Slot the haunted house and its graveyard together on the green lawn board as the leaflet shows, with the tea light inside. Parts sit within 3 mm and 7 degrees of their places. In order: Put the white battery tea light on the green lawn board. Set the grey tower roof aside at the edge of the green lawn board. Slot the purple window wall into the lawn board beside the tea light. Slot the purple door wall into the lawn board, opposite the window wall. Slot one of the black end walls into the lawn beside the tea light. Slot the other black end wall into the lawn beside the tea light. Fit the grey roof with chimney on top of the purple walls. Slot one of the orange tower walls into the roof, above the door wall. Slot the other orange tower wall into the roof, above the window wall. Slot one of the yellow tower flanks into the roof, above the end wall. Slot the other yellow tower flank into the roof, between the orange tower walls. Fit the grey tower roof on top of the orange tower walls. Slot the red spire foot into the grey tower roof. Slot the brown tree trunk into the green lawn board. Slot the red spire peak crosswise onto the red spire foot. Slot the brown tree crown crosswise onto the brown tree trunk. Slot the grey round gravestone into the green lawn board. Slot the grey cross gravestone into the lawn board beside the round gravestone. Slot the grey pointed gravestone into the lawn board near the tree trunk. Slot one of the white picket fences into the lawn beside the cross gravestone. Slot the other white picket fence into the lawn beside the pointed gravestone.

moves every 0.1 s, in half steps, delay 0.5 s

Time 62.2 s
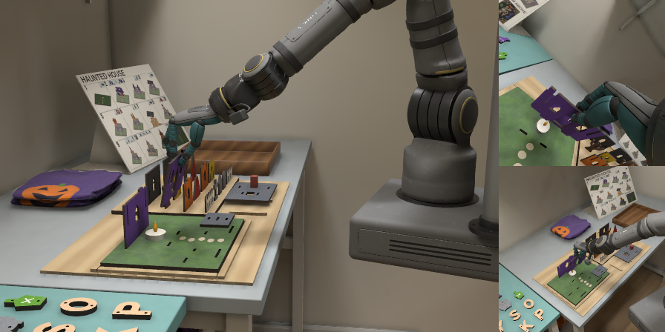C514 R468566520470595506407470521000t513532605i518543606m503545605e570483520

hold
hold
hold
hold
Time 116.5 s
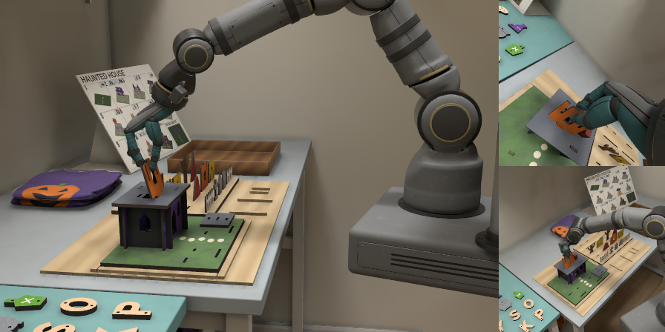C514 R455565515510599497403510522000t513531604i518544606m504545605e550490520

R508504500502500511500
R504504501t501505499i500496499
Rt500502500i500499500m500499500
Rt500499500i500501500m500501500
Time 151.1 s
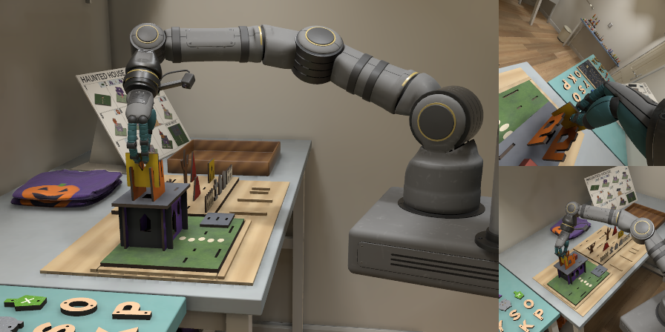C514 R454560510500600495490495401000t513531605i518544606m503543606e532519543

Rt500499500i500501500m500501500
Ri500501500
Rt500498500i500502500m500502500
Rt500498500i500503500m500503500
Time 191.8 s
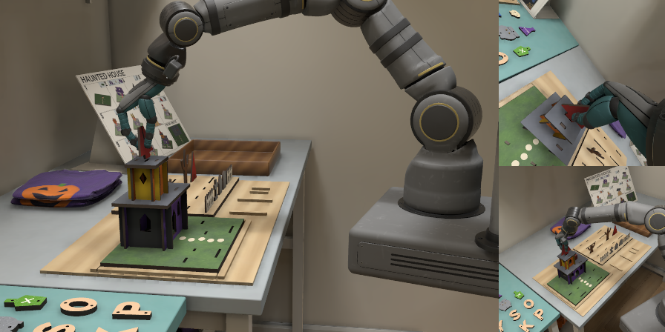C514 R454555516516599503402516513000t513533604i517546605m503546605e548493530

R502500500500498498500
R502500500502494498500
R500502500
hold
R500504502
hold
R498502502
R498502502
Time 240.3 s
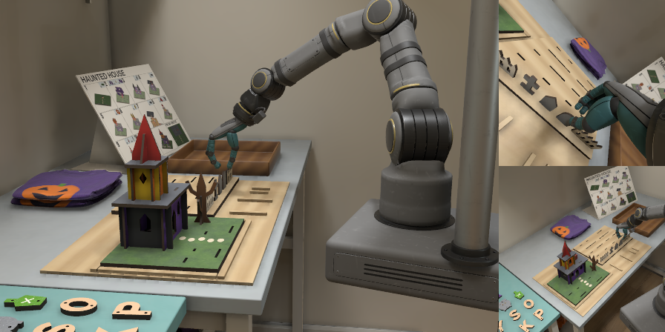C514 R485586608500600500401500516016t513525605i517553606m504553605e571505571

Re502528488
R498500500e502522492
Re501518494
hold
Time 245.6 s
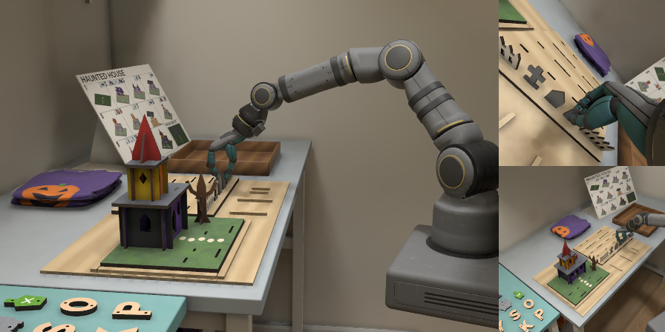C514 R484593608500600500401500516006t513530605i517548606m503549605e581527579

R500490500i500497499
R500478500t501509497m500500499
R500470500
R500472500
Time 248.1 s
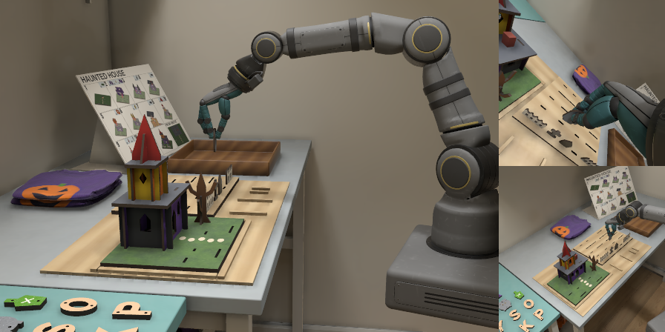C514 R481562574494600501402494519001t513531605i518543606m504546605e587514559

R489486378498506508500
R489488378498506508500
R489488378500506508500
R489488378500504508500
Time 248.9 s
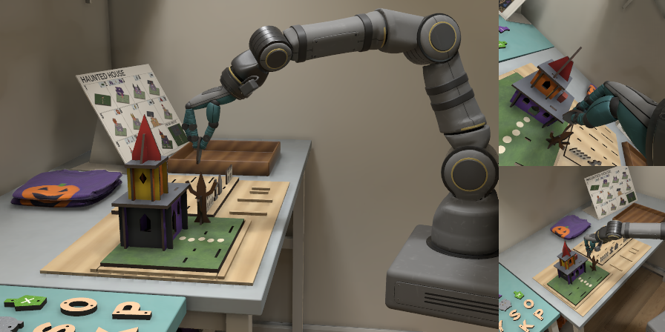C514 R476558528485599501405485526000t513531605i518543606m504546605e585513546

R495592442500502502500
R497610471
R500612490
R502598498
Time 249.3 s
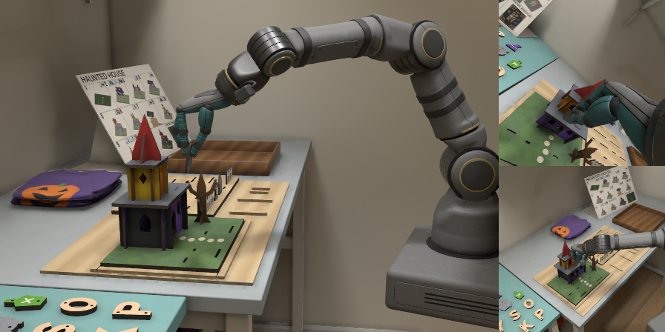C514 R474557506480598502406480529000t513532605i518543606m504546605e576517540

R502580502
R502556502
R504536503
R504518503t503509497
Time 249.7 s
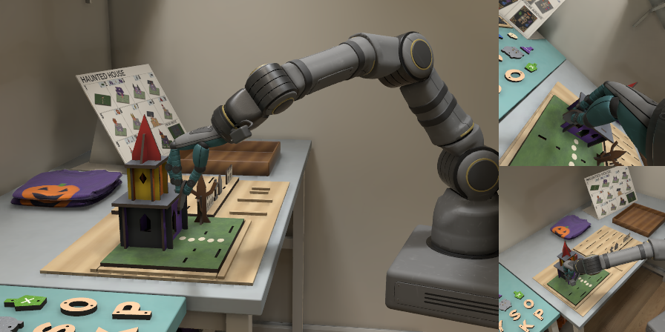C514 R473571493478598503407479530000t513532605i518543606m504546605e569522534

hold
hold
hold
hold
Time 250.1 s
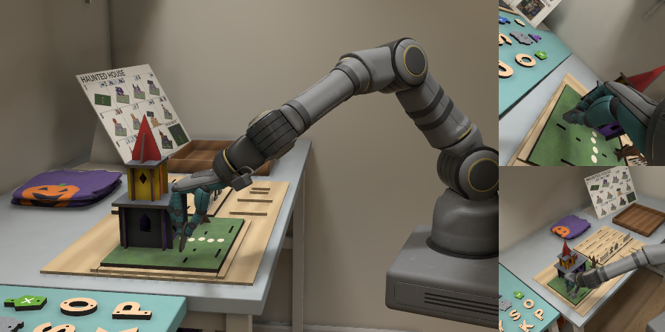C514 R473587492478598503407479530000t513532605i518543606m504546605e567524533

hold
hold
R502500502500496500500
R502500502500492498500
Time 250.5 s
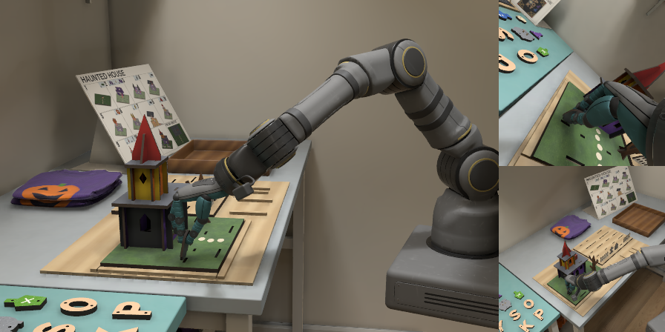C514 R473590492478598503407479530000t513532605i518543606m504546605e567524533

R503500505500492498500
R504502503
R502504502
hold
R502502502
hold
R504500501
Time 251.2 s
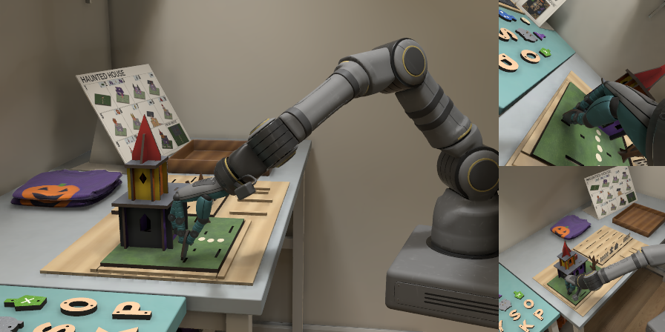C514 R473590492479598502406479527000t513532605i518543606m504546605e567524533

R504500501
R504502503
hold
R499502504
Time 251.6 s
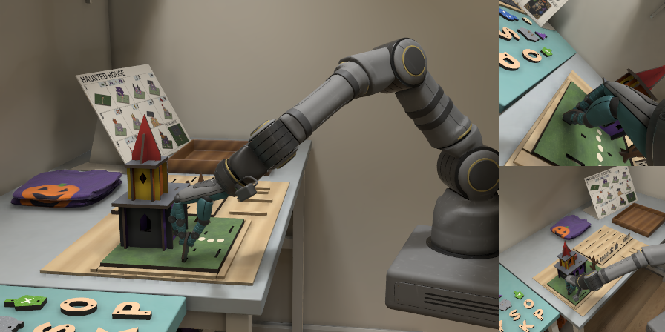C514 R474591492479598502406479526000t513532605i518543606m504546605e567524533

hold
hold
hold
R496498501496500489500
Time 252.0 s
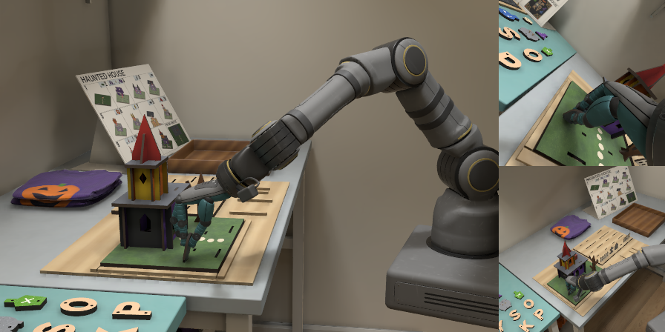C514 R474591492479598502406479526000t513532605i518543606m504546605e567524533

R491498502494500478500
R489498504493500472500
R489500504495500475500
R491502502496500479500
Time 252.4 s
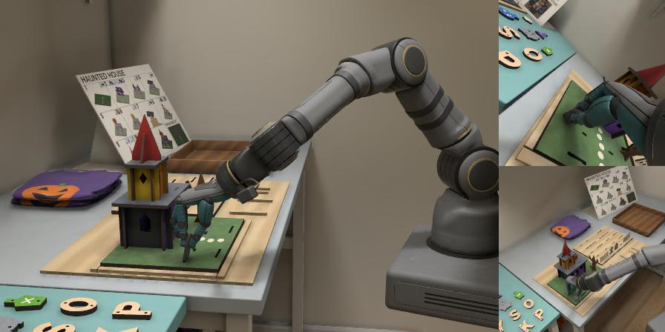C514 R474591492479598502406479526000t513532605i518543606m504546605e567524533

R493506503495500483500
hold
R499504504t501507498i499497499
R500500502500500500500t500502500i500499500m500499500
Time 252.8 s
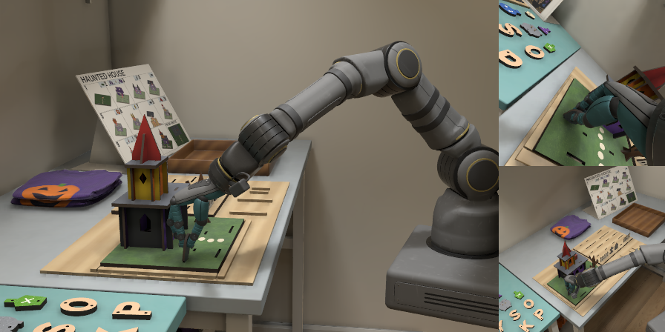C514 R473591492490599500404490527000t513532605i518543606m504546605e564526534

Rt500499500i500501500m500501500
Rt500499500m500502500
Rt501498500i500502501m500503500
Rt501498500i500503501m500503500
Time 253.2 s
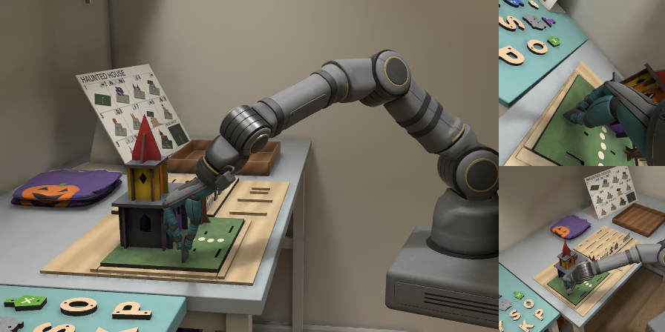C514 R472592492501600497404502527000t513532605i518543606m504546605e560530535

Rt500495499i500506500m500506500
Ri500509499m500506500
Rm500504500
Ri500507499
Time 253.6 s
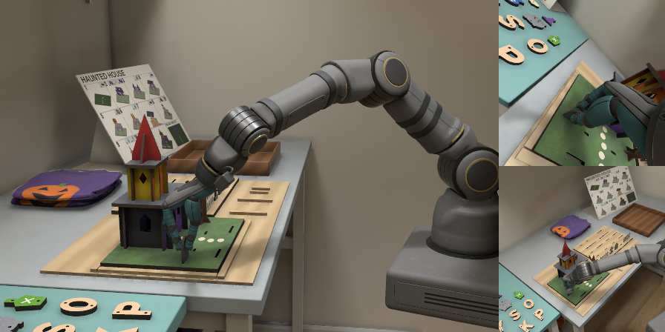C514 R472593493501600497404502527003t513530605i518545606m504547605e560530535

Ri500502499
hold
hold
hold
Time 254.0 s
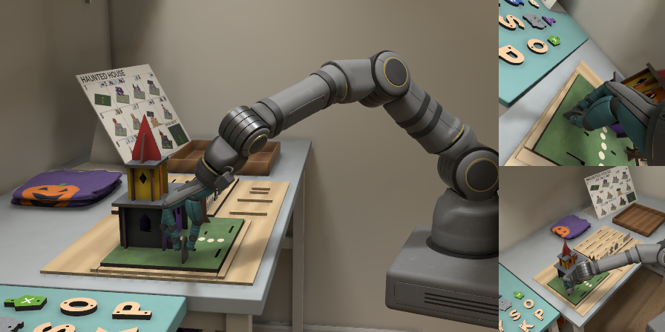C514 R472593492501600497404502527011t513527605i518549607m504552605e560530535

hold
R500484502
R500468502t500497500i500503500m500503501
R497452495502502502500t500493500i500507500m500507501
R492448490503504505500e497504493
R475456491505508515500e493510482
R459470500510514524500
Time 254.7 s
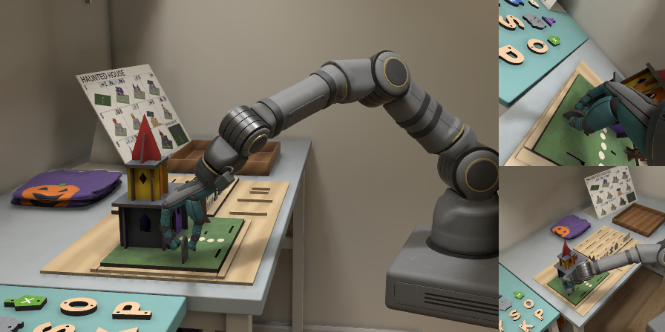C514 R472593493501600497404502527016t513525604i518554606m504554605e560530535

R450480507514516531500
R447486510516518534500
R446486514514518535500
R448488516514518535500
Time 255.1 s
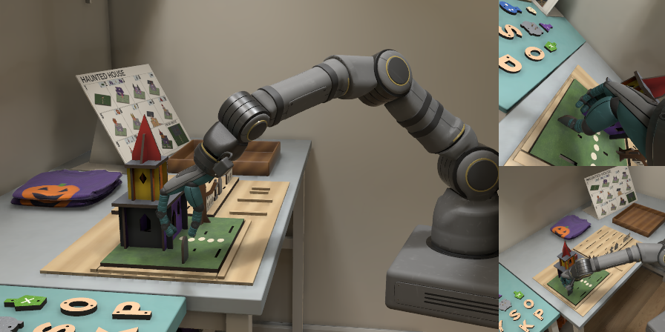C514 R471585491500600498404500528026t513520604i518559606m503559606e560530534

R448488518514518535500
R449488521515518536500
R449488523515520536500
R451490523516518534500
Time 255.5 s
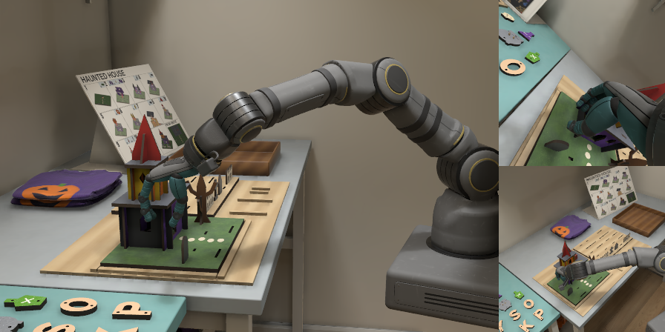C514 R462581492483598507409482536030t513518604i518561606m503561606e559533529

R453494523514516531500
R459500525511514527500
R471510525507510518500
R482520521
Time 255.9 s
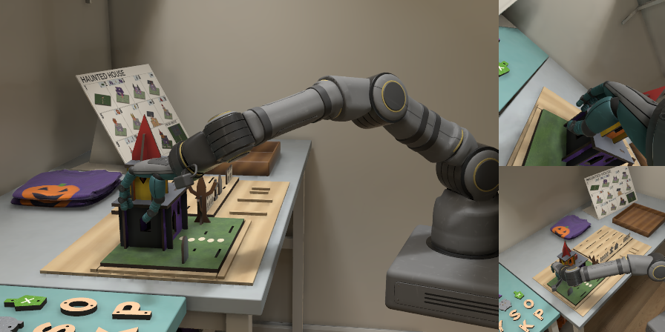C514 R452579496464591518420460544030t513518604i518561606m503561606e556539522

R493524517
R500524510
R503516507
hold
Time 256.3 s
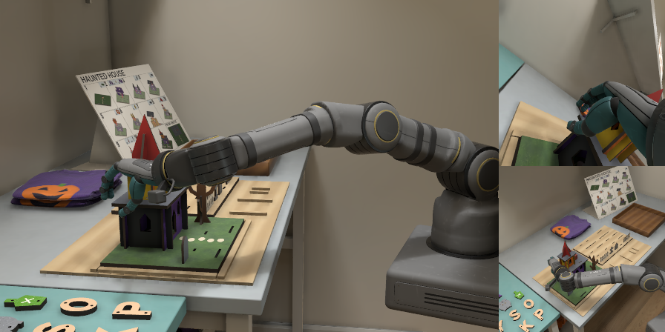C514 R443577500450581531435441547030t513518604i518561606m503561606e552551516

hold
hold
hold
R504500499
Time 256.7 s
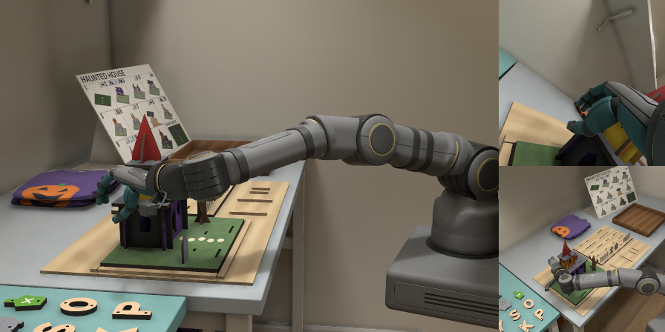C514 R440581503447578533438438548030t513518604i518561606m503561606e551554516

R508500500
R510498500
R510498502
R508498502
R506498501
R504498501
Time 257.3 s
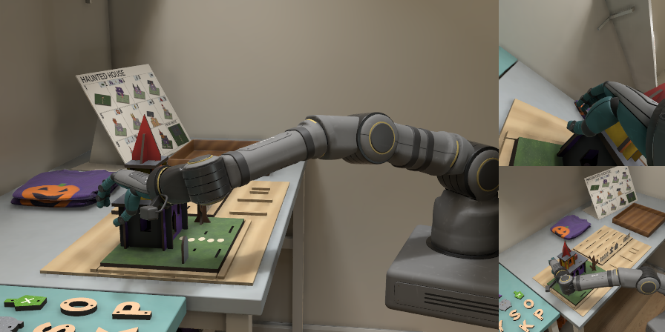C514 R441582503447578533438438548030t513518604i518561606m503561606e551554517

hold
hold
hold
hold
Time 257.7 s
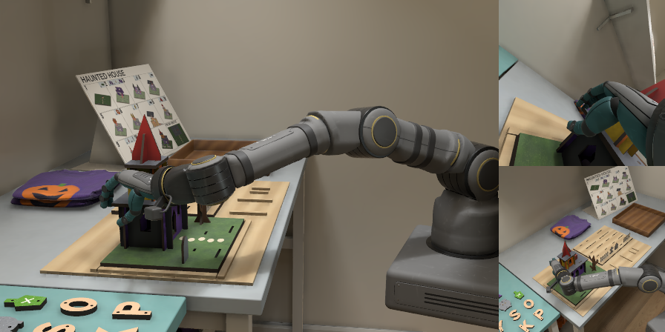C514 R442582503447578533438438548030t513518604i518561606m504561606e552551517

hold
hold
R502498502
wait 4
R504498501
hold
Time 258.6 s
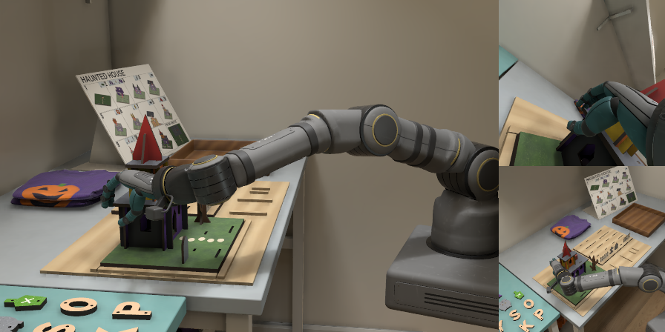C514 R443582503447578533438438548030t513518604i518561606m504561606e552550517

R504498501
hold
Rm500500499
hold
hold
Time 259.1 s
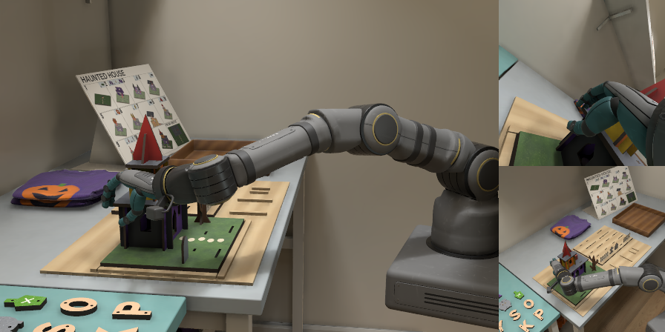C514 R443582503447578533438438548030t513518604i518561606m504561606e552550517

R500498502
R497498504m500499500
R493498503
R491496502
R490486500
R492476498
R500468490
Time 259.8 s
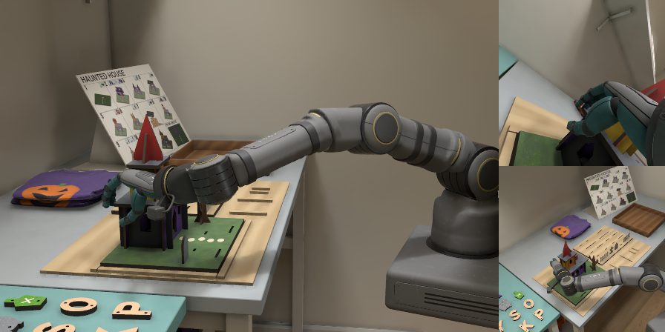C514 R443582503447578533438438548030t513518604i518561606m504561605e553550517

R512466480500498500500
R533476468499494494500
R554488462499488485500
R577498460496482477500
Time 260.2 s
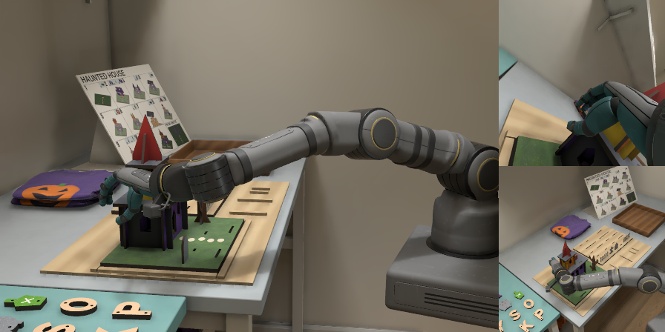C514 R441581503448579533438438548030t513518604i518561606m504560605e552552517

R593502463495478473500t500502500i500496500m500498500e548402538
R608502470495480475500t500504500i500494500m500496500e553408541
R614500479494484478500t500504500i500494500m500496500
R617496496494488480500t500504500i500496500m500496500
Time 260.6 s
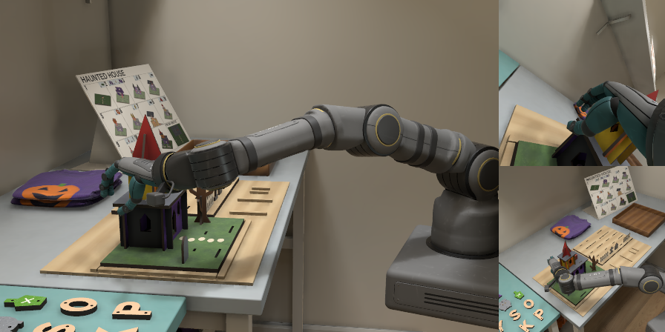C514 R445576498449580532435440547030t513518604i518561606m504560605e553550516

R614494520495492483500t500504500m500497500
R595494555495492483500t500501500i500497499m500499500
R573494585495492485500t500505499i500495499m500499500
R552494610493492482500t500499500i500499500m500501500
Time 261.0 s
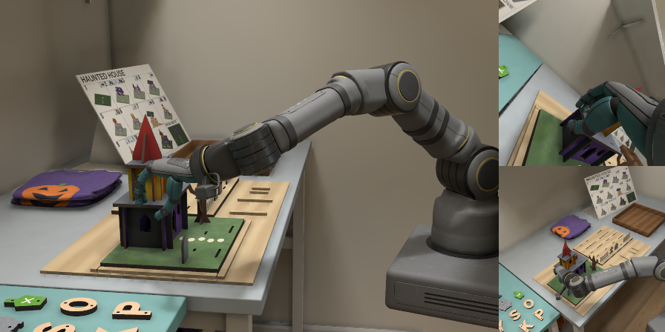C514 R462577491457587523422451539024t513520604i518557606m504558605e562533521

R540492620493492482500t500503500i500498500m500499500
R533492623495492485500t500500501i500503500
R531492622495492485500t500502500i500500499
R531494622495492485500t499500500i500502500
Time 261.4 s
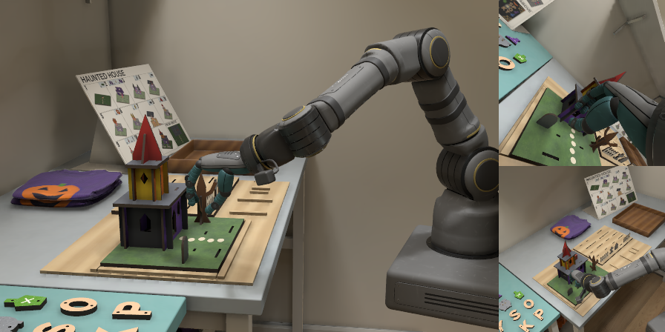C514 R482576496465592518415461534018t513524604i518553605m504555605e576519529

R529494622495492485500
R521496622495492485500
R511500622495492485500t500499500
R496504624495492485500
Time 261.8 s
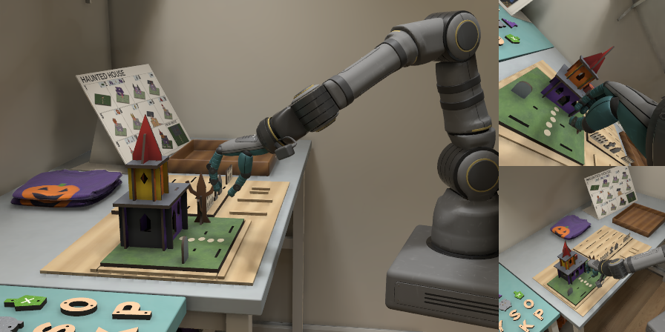C514 R490575517473595513410470531015t513525604i518552605m504554605e591511538

R482506623495490485500
R469510620495490485500
R459514618494490487500
R453516615494490487500
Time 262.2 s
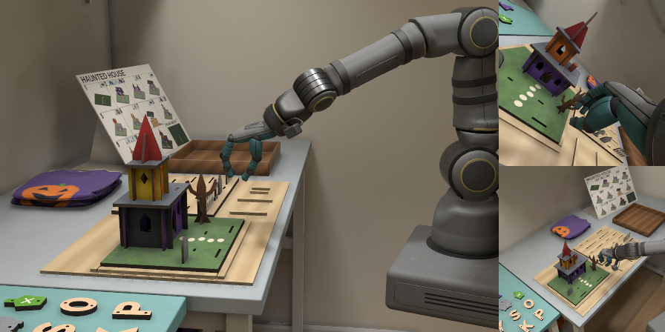C514 R495574539481598508406480527015t512525604i518553605m504554605e603509541

R450518610496490487500
R453524595496492489500
R461532574497494493500
R475536544
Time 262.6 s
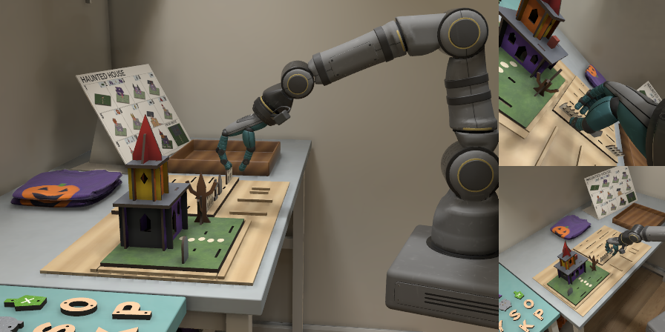C514 R492576561491600503403490522016t512525604i518553605m504554605e598510544

R486534520
R495522505500500500500
hold
R500502500
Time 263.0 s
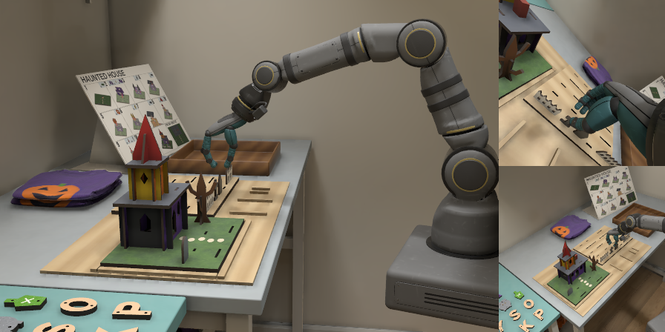C514 R483580580499600500401499517016t512525604i518553605m504554605e583514552

hold
hold
hold
hold
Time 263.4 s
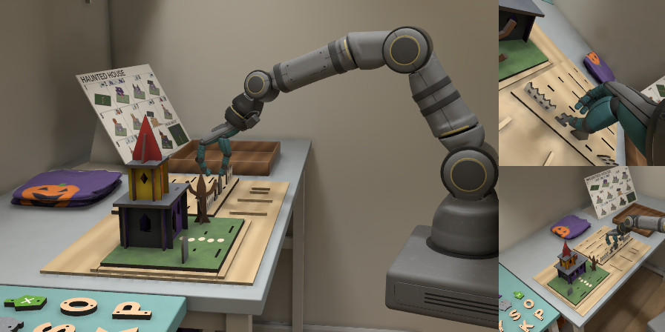C514 R481585584500600500401500516016t512525604i518553605m504554605e577518556

R500500498 B500499500
R499500496 B500497500
R498500491 B500495500
R494500489 B500494500
R493500484 B500492500
R491498482 B500490500
R490498478 B501489500
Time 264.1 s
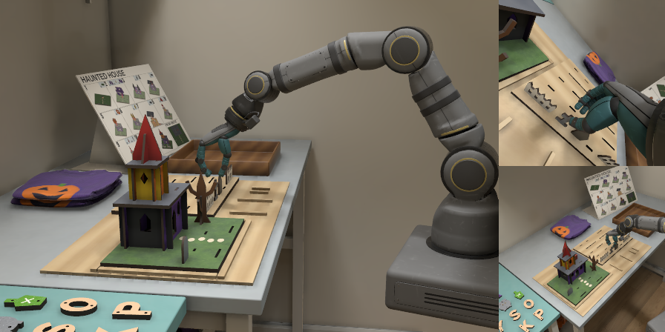C514 R481585584500600500401500516016t512525604i518553605m504554605e577518556

R488498475 B501488500
R487500471 B500486500
R487500471 B500485500
R488500469 B501484500
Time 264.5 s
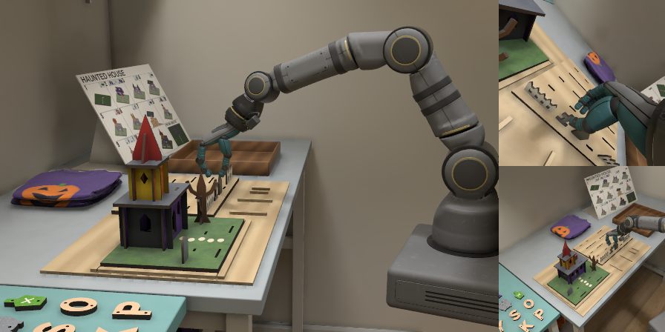C514 R481585584500600500401500516016t512525604i518553605m504554605e578518557

R484500466 B501484500
R484498466 B500484501
R485498464 B500484501
R486500467 B501484500
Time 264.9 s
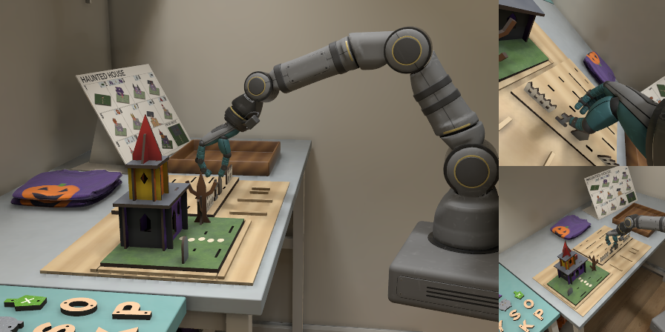C514 R481585584500600500401500516016t512525604i518553605m504554605e579518561

R486500467 B501484500
R486500469 B500484500
R488498469 B500485500
R487498471 B500486500
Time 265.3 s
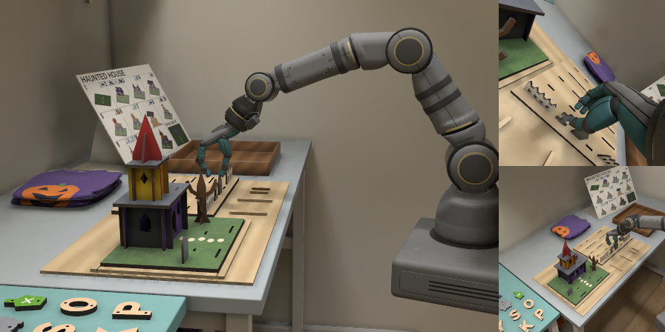C514 R481585584500600500401500516016t512525604i518553605m504554605e581519565

R487500475 B501488500
R490500478 B501489500
R490500480 B500490500
R493498482 B500492500
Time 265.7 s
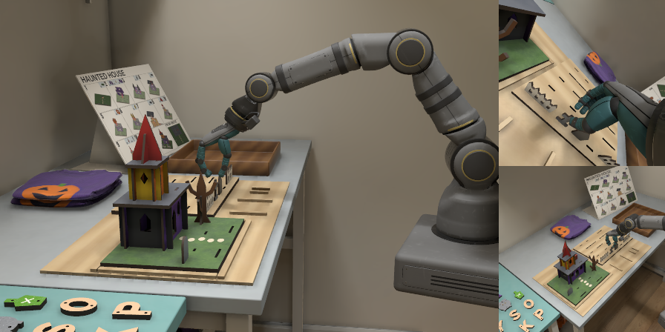C514 R481585584500600500401500516016t512525604i518553605m504554605e582519569

R494498487 B500494500
R496500491 B500496500
B500497500
hold
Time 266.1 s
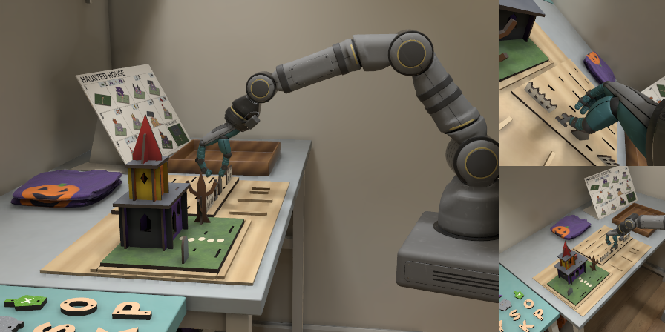C514 R480585584500600500401500516016t512525604i518553605m504554605e582520572

hold
hold
R500514502
R500528502
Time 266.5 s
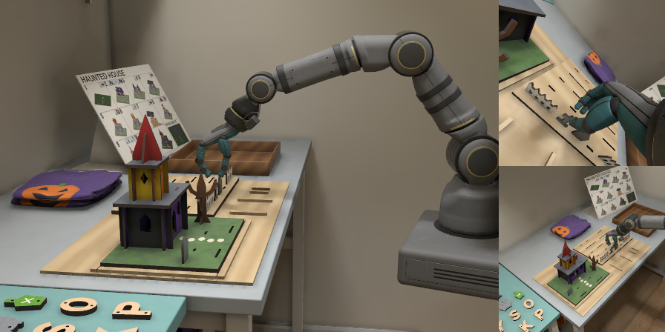C514 R480585584500600500401500516016t512525604i518553605m504554605e583521573

R502538502
R502536502
R502524502
hold
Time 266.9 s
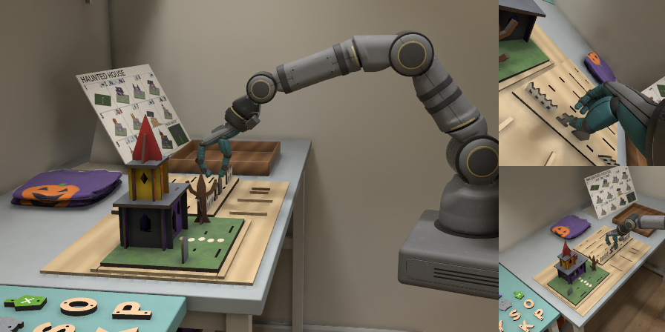C514 R481585584500600500401500516016t512525604i518553605m504554605e583521574

hold
R500498500t500503500i500498500m500498500
Rt500505500i500496500m500496500
Rm500496500
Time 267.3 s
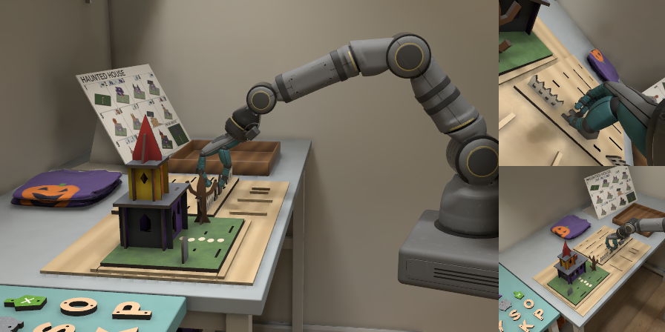C514 R481592584500600500401500516016t512525604i518553605m504554605e581521574

Rt500504500i500496500m500495500
Rt500504500i500496500m500495500
Rt500504500i500496500m500495500
Rt500504500i500496500m500495500
Ri500495500m500495500
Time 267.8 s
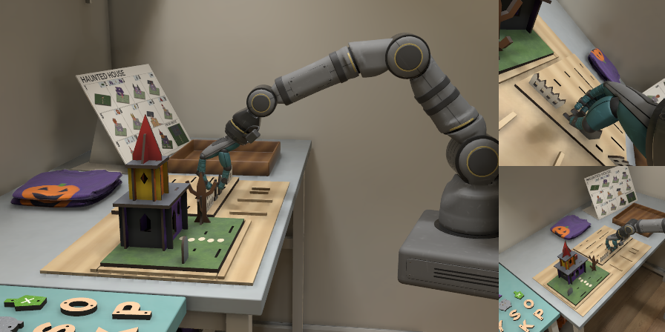C514 R481593584500600500401500516013t513527604i518552605m504552605e581522574

Rt500502499i500499499m500500499
Rt501507498i499497499m500499499
Rt501508497
R500490502i499496499m500498499
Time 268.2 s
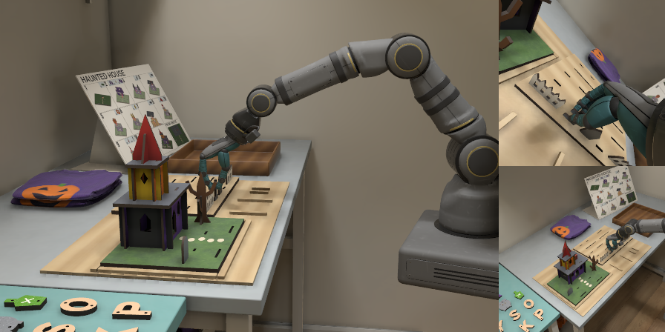C514 R481593584500600500401500516003t513531604i518547605m504547605e581522574

R500478502m500497499
R500470502i500495498
R502470502
R502480502
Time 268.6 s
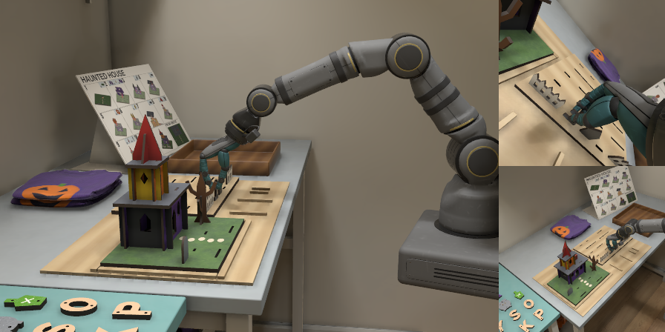C514 R481593584500600500401500516001t513532605i518546605m504545605e581522574

hold
R500498500
hold
hold
